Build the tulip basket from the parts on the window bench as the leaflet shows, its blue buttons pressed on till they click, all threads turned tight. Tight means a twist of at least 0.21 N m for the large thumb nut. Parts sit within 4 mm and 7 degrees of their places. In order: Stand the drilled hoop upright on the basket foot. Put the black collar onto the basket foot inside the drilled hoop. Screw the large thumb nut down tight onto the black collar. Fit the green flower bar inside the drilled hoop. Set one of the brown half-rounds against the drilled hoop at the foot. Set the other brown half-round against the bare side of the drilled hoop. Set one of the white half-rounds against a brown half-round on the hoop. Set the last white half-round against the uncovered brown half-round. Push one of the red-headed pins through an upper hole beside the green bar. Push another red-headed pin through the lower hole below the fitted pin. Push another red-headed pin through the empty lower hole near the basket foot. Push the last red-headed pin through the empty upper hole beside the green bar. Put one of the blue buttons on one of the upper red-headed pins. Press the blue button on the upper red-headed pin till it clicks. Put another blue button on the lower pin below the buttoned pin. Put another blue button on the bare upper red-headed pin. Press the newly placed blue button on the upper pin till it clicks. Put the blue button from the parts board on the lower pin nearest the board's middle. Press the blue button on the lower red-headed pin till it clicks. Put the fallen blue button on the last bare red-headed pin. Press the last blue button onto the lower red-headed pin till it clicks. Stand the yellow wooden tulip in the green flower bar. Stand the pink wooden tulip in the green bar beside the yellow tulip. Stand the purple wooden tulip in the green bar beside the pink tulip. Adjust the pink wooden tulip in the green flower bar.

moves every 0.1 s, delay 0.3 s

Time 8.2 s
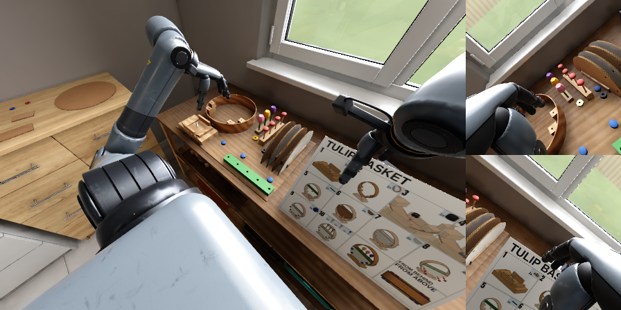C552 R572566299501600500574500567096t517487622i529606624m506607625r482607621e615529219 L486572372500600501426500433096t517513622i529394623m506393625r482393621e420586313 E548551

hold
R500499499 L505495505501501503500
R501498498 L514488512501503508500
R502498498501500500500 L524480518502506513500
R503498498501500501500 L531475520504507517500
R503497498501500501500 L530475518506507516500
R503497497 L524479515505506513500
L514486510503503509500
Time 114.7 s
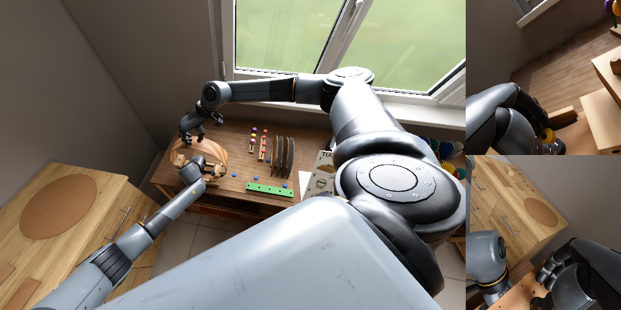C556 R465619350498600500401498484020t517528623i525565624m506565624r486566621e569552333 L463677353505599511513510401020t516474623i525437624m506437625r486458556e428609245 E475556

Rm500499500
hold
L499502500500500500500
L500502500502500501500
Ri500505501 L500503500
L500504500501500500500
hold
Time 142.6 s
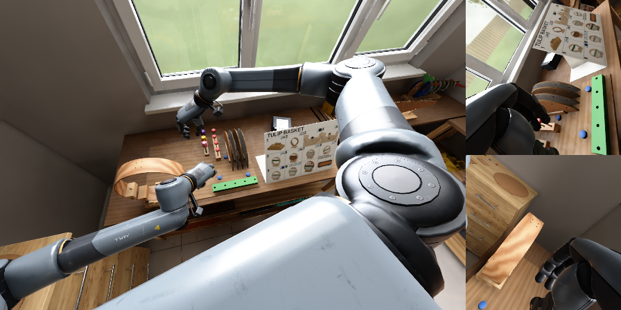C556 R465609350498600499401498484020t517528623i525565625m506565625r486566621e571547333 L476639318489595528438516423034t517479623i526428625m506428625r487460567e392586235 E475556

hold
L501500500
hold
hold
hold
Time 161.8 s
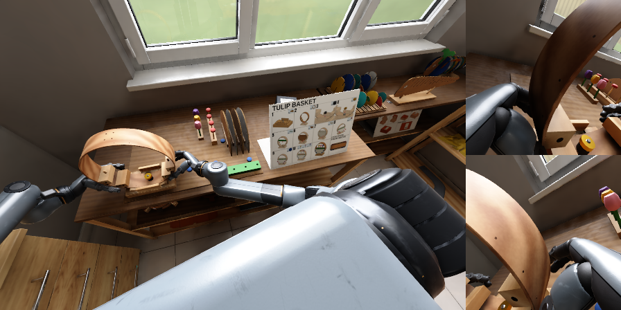C556 R439639331410537479477500597091t517492623i528600625m506600625r483600621e569613285 L390637318582554519523500403089t517506624i528400625m506400625r487460567e383575210 E475556

R499500501t501503501
hold
hold
L500500501
hold
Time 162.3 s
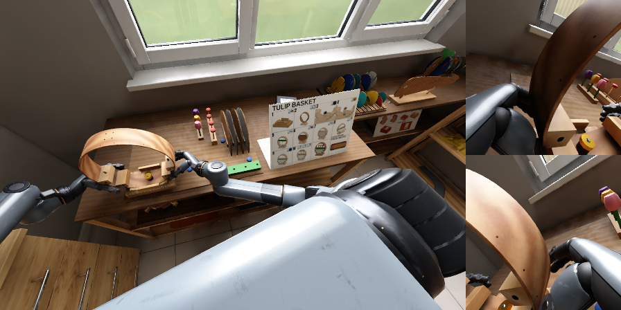C556 R439639331410537479477500597090t517493624i528600625m506600625r483600621e569613286 L389637318582554519523500403090t516506624i528400625m506400625r487460567e383575209 E475556

R499500501
Rt501502500 Lt501500500
hold
R500500500 L501500501
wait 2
L500500500
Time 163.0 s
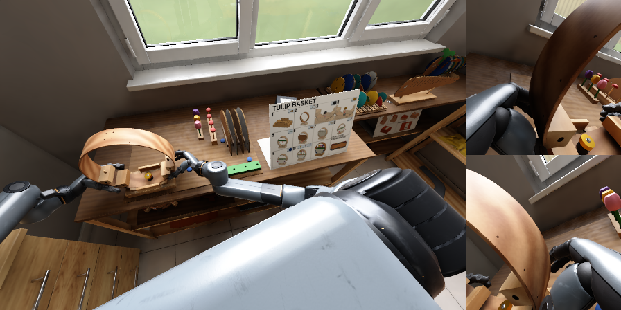C556 R439639331410537479477500597088t517495624i528600625m506600625r483600621e569612286 L390637318582554519523500403090t517507624i528400625m506400625r487460567e384575210 E475556

Rt500499500
Rt499499500 Lt499500500
hold
hold
R500500501 Lt500499500
R500500502 L500500501
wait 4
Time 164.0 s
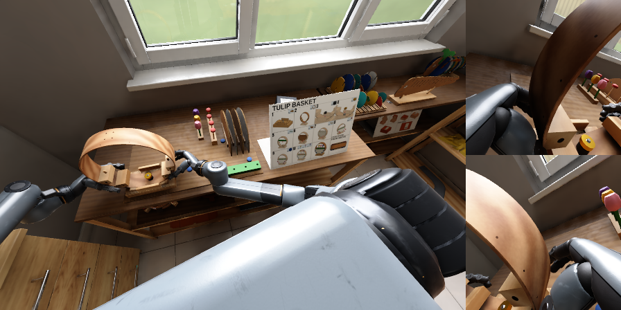C556 R439639331410538479477500597091t517493623i528600625m506600625r483600621e569612286 L390637319582554519523500403090t516506624i528400625m506400625r487460567e384575210 E475556

hold
hold
Rt501500500
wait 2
Rt500496499i500505499m500505500r500505500 Lt500505499i500495499m500495500
Rt500495499
Rt500495498
Rt500499500
hold
Rt500502501
Rt500502501 L499500499
hold
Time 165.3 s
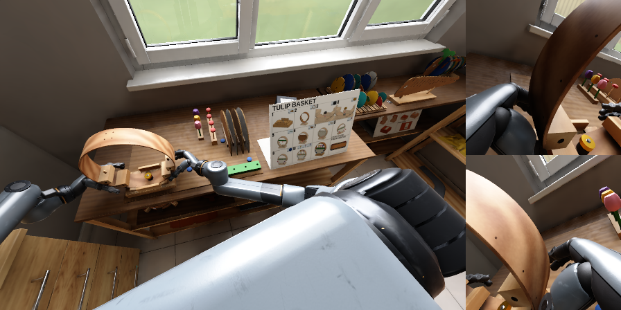C556 R439639331410537479477500597096t517488622i529605624m506605625r482605621e569612286 L390637319582554519523500403096t516511622i529395624m506395625r487460567e384575210 E475556

R502499499 L498498498
R506498498 L496496497
R513495499t500499500 L490493495
R520492503 L483489494
R523491505 L479486494
R523490505 L480485495
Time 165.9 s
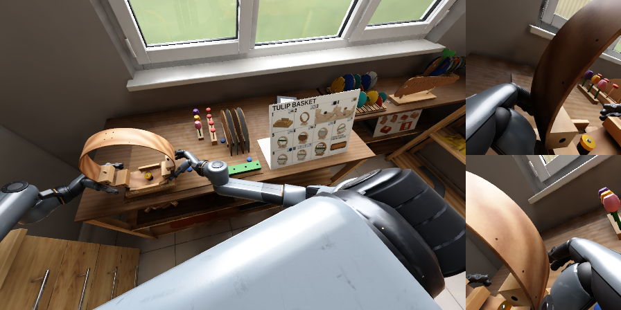C556 R441638331410538479477500597096t517490623i529605624m506605625r482605621e572612286 L388636318582554519523500403096t516511622i529395624m506395625r487460567e383574209 E475556

R518492504 L485489496
L493495498e498495502
L498499500
hold
hold
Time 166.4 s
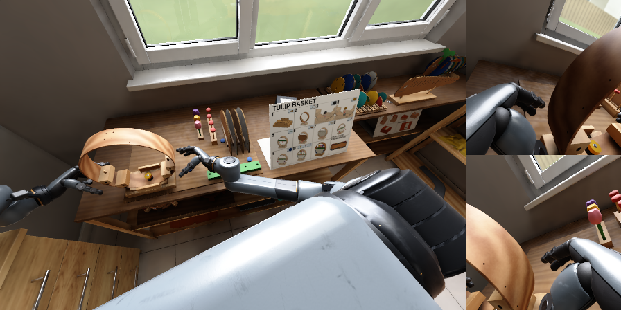C556 R451633333410538479477500597096t517489622i529605624m506605625r482605621e581607287 L379629315582554519523500403096t516511622i529395624m506395625r487460567e382571209 E475556

R501500500
hold
hold
hold
R505491504501500497500t500507501i499495501m500495500r501494500e510485522 L498503491497499503500t501496501i499505501m500505500
